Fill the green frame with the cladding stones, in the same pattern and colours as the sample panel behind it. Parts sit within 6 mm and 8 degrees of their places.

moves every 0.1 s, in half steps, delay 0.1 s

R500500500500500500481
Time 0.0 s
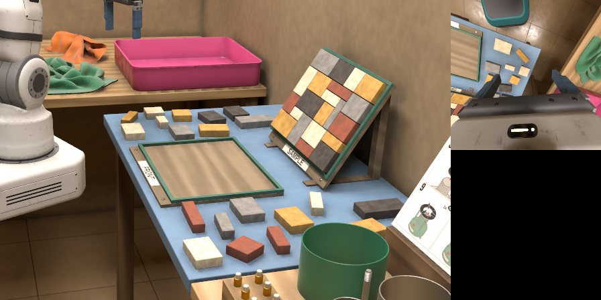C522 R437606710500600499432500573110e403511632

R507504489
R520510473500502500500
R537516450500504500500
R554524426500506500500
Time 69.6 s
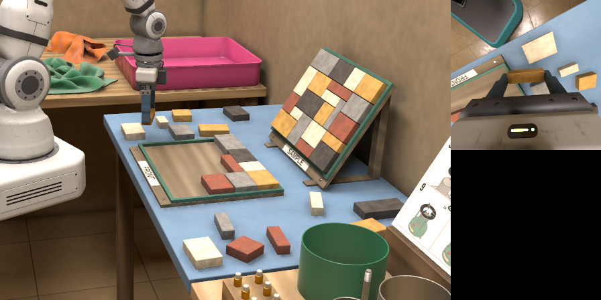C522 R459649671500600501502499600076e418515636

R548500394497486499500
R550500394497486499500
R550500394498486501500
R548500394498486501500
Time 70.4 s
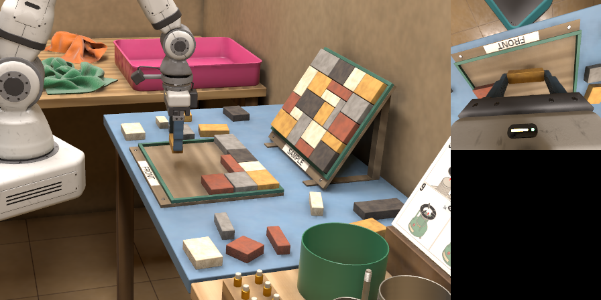C522 R480649626500600501480499598076e426515618

R548506394497486499500
R549512396498486501500
R543516409498488501500
R530518433497492499500
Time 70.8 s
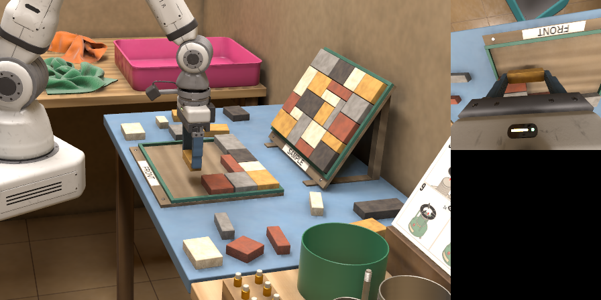C522 R490651605499600501471499596076e434518610

R519514461499494498500
R509508484
hold
hold
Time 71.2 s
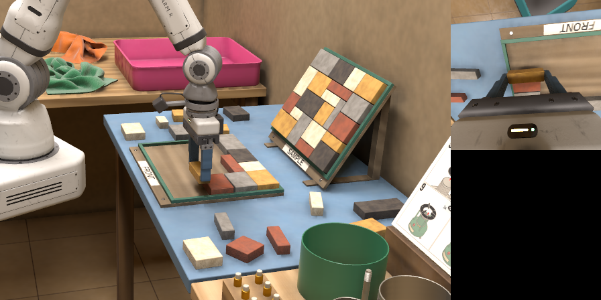C522 R492653600500600501468499595076e437519607

R500514500498500501500
R502528499
R502534499
R500528500
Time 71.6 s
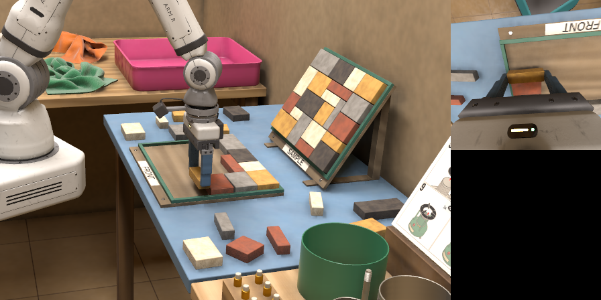C522 R492657600499600500468500595076e440521607

R500522500
R504514499
R504508499
R501504497500502500510
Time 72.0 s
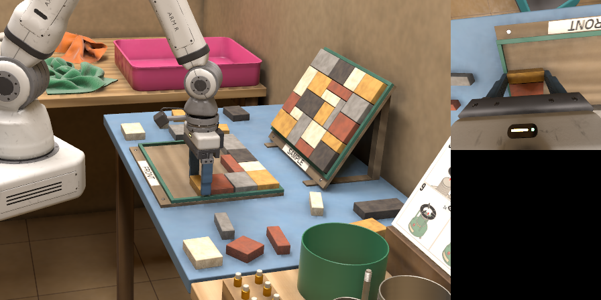C522 R493661600499600500468500595076e444523607

R502502499500502500505
hold
R502502499
hold
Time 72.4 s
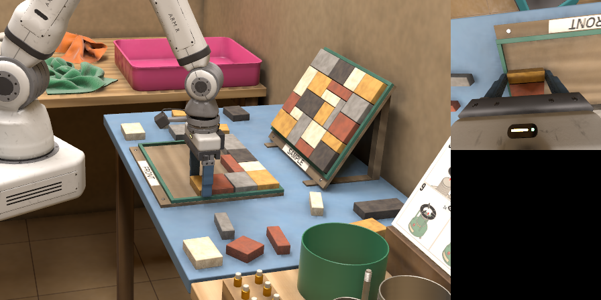C522 R493662600499600501469499595081e445523606

hold
R500476500
R500456506500500500510
R505448537
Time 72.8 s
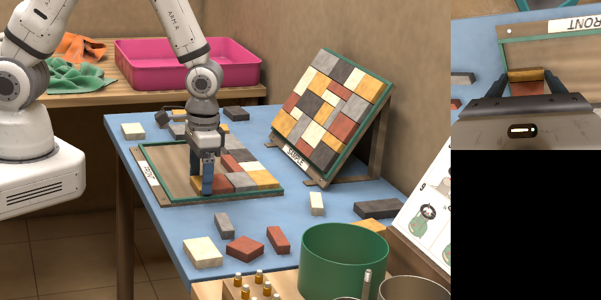C522 R493659600499600500469500595081e444523607

R512460572500498500500
R518476600
R517490609500498500500
R519498613
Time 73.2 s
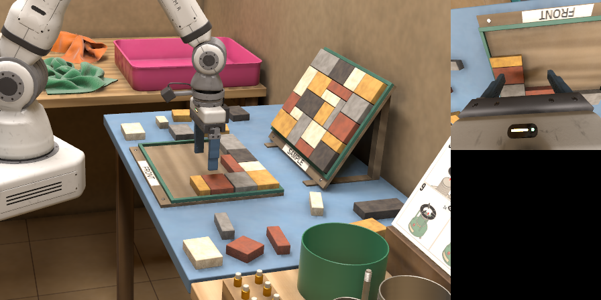C522 R495652615500600500468500595091e438519613

R520500614
R520502614502498499500
R519500613
R519500613
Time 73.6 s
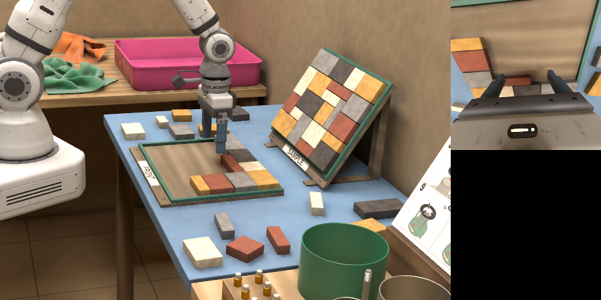C522 R499651639500600499467501594091e440521624

R519502613500498500500
R519502613
R519500613503498501500
R519500613503498501500
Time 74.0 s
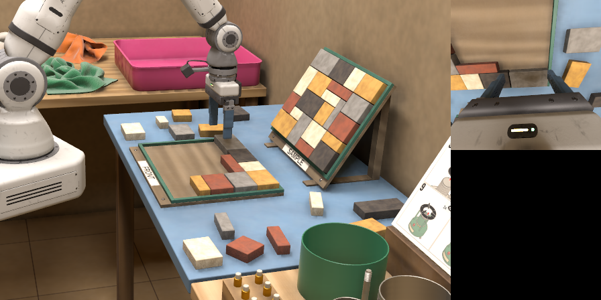C522 R503652662500600499466501594091e444525635

R519502613
R519500613502498499500
R518500611
R520500610
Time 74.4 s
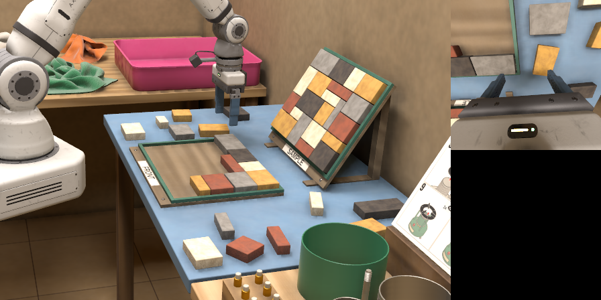C522 R507652686500600499464501593091e447531646

R521502612500498500500
R519502613
R519502613502498499500
R517508609502498499500
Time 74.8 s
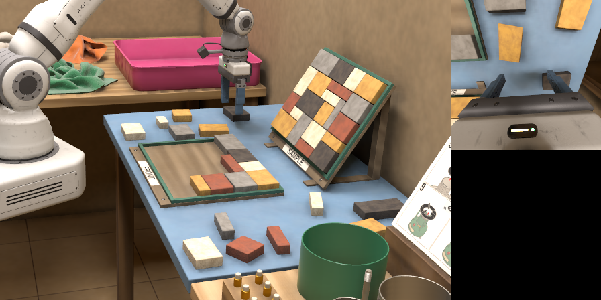C522 R511652709499600499464501593091e451540659

R517516603
R513520581
R510520554
R505512526
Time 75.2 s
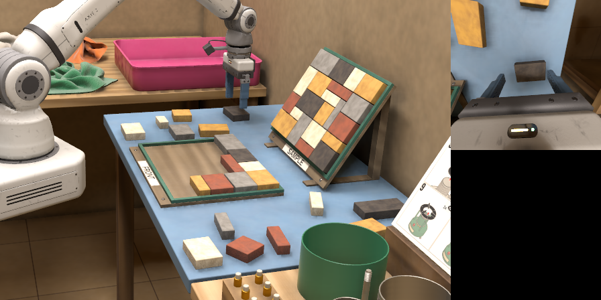C522 R514656729500600499463501593091e455555672

hold
hold
hold
hold
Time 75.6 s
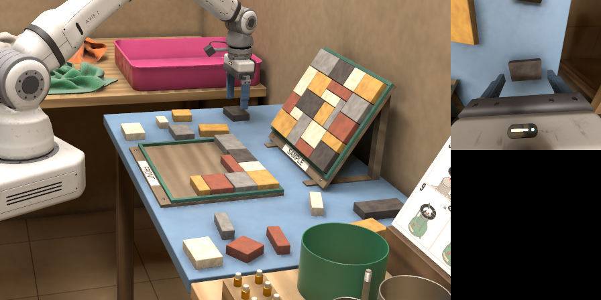C522 R514656730500600499463500593091e455556673

R500512500
R499526498500498500500
R499532498
R502528499
R500520500
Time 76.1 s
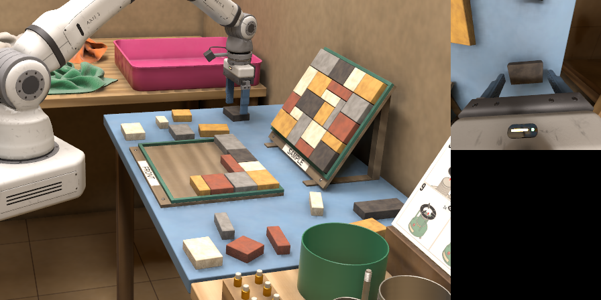C522 R514661730500600499462500593091e456557673

R500514500
hold
hold
R500498500502500499477
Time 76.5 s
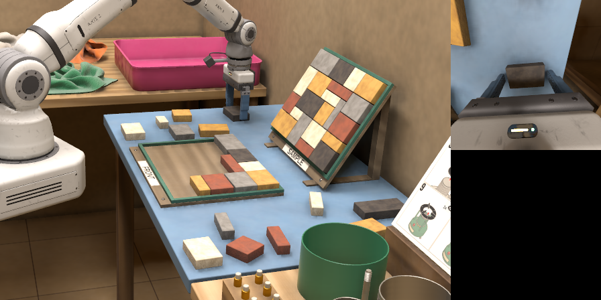C522 R514664730500600499462501593091e457559674

hold
hold
hold
hold
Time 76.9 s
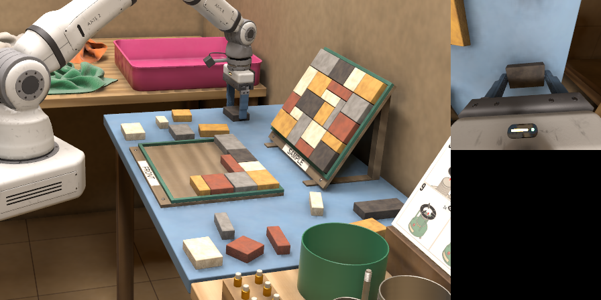C522 R514664730500600500462500593077e456558674

hold
R500496500
R500478500
R498454494
R492434469
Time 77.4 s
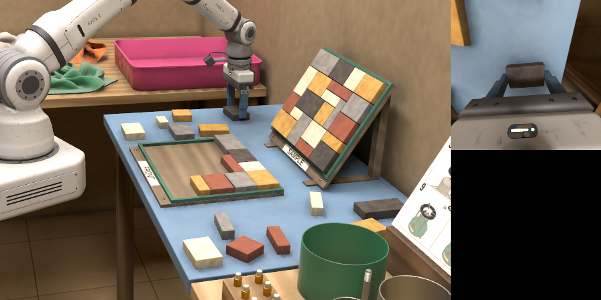C522 R514663730500600500462500593076e456558673

R485432437
R479450410500502500500
R473474395
R472492387498502501500
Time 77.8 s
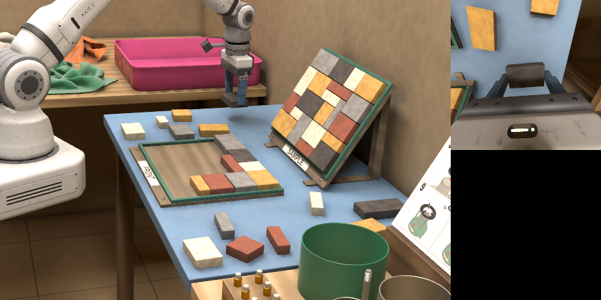C522 R512650719500600501462500593076e452545665

R472496385
R472498385498502501500
R472498387
R474498386498502501500
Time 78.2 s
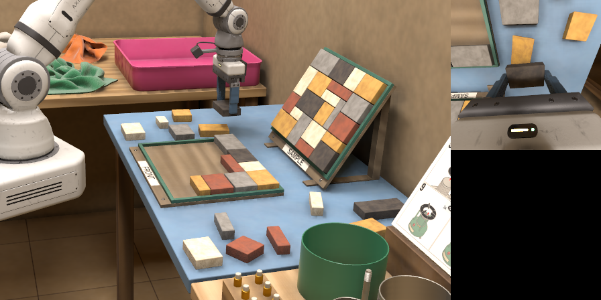C522 R506649695500600500464500593076e447533652

R472498387
R472498385500502500500
R472498385500502500500
R472498385
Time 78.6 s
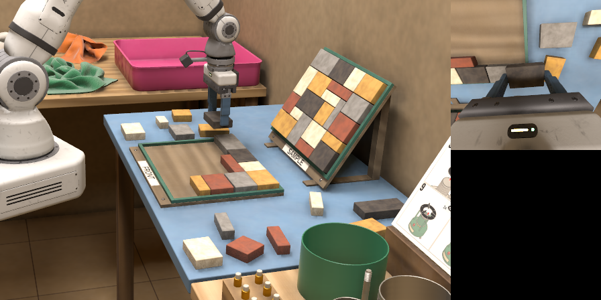C522 R501649672500600500465500594076e442525639

R472500387498502501500
R474500386
R474498386498502501500
R474498386
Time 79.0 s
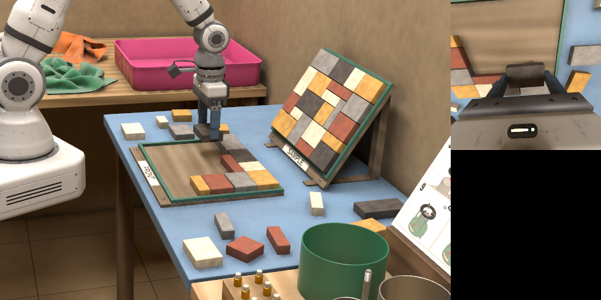C522 R495649648500600501466499594076e437520628

R472498385498502501500
R473498384
R474500386
R474506386498502501500
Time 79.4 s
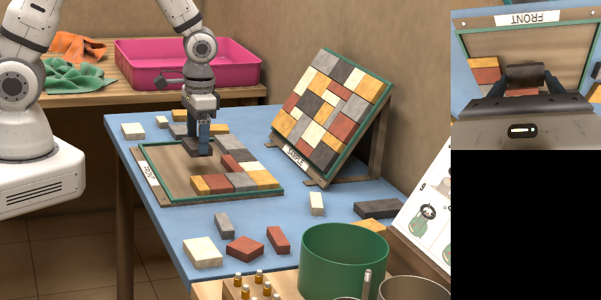C522 R489649624500600501467499594076e432517617

R476510390
R480514407
R482518430
R492514460
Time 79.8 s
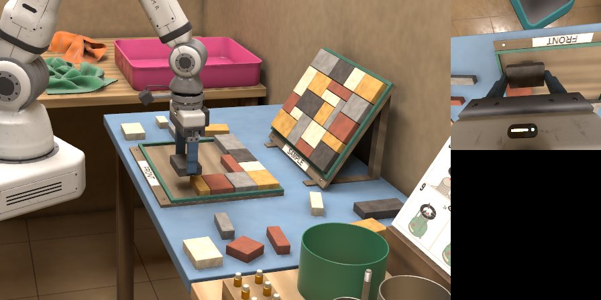C522 R484651602500600501468499595076e431517609

hold
hold
hold
R503512501500502500500
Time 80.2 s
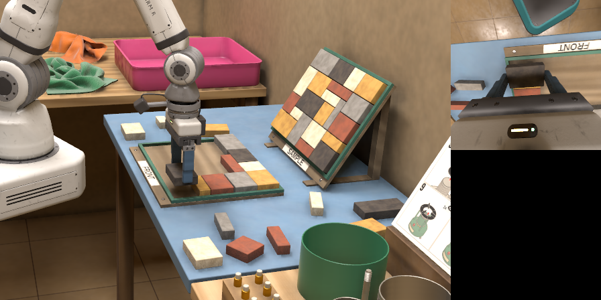C522 R483653597500600500468500595076e432517606

R503526501
R503532501
R502528499
R501520497
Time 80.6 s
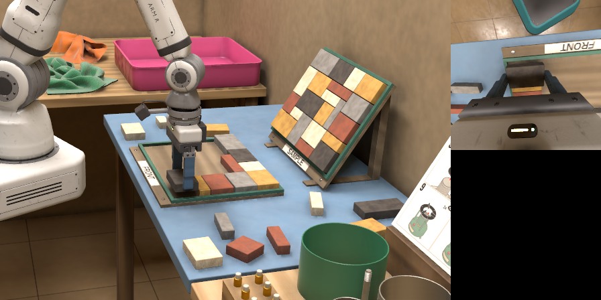C522 R483658597499600500468500595076e436519606

R501514497
R501508497
R499504498500500500510
R499502498500500500504
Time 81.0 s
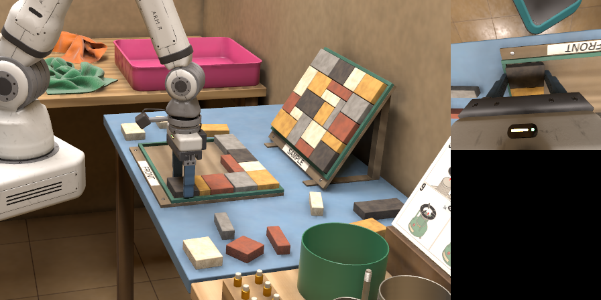C522 R484661597500600500468500595076e440521605

hold
R500500500
hold
hold
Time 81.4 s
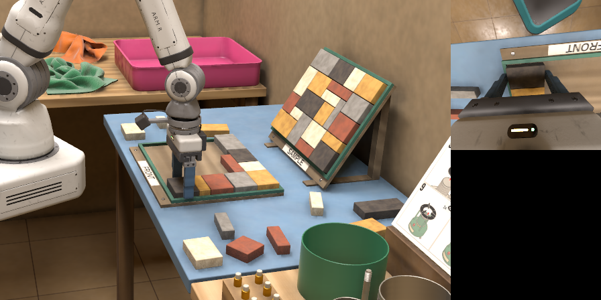C522 R484662597500600500469500595080e440521605

hold
R500478500
R502458495500500500511
R517450470500502500500
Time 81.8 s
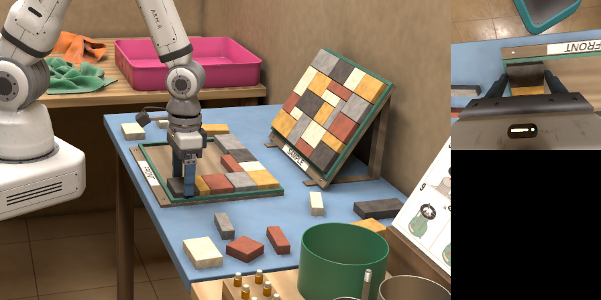C522 R484659597500600500468500595080e439520605

R535460444500506500500
R546476425500506500500
R550488417500506500500
R552498412500508500500
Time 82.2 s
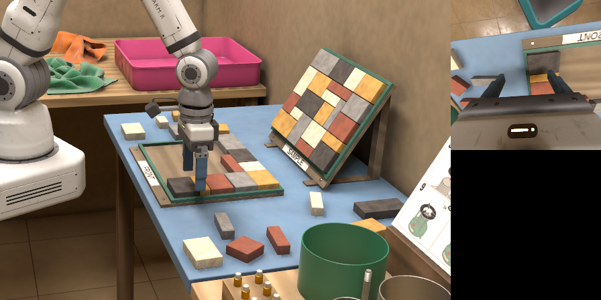C522 R492651582500600501472499596091e437520600

R552502412500508500500
R550510417498506501500
R546516423497506499500
R536520442
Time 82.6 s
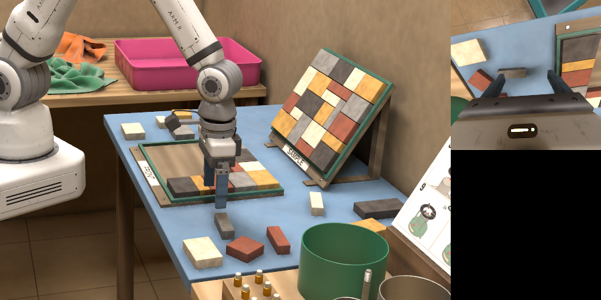C522 R503653565500600501477499597091e445526591

R523518464500504500500
R511510483
hold
R500500500
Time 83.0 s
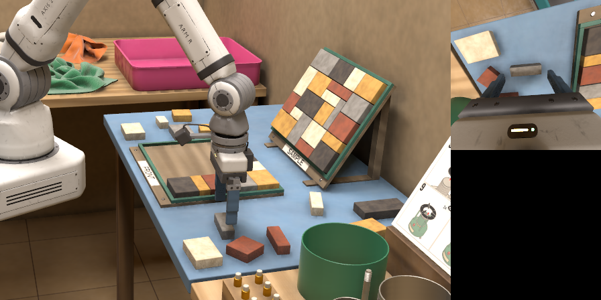C522 R506656560499600501479499598091e449530587

hold
hold
hold
R498514501
R498530501
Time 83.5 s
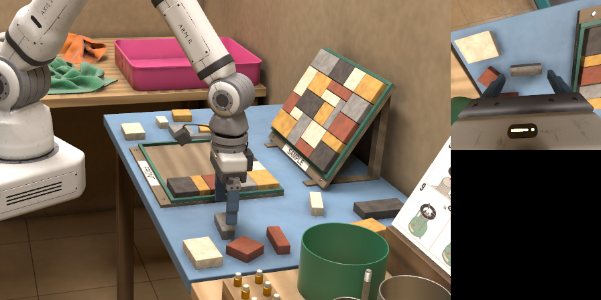C522 R506656560500600501479499598091e449529588

R500538500
R500534500499500498500
R500526500
R500516500
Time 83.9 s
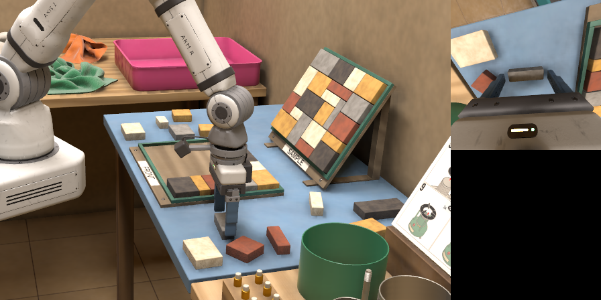C522 R506663560500600501479499598091e452532586

hold
hold
R500500500500500500476
hold
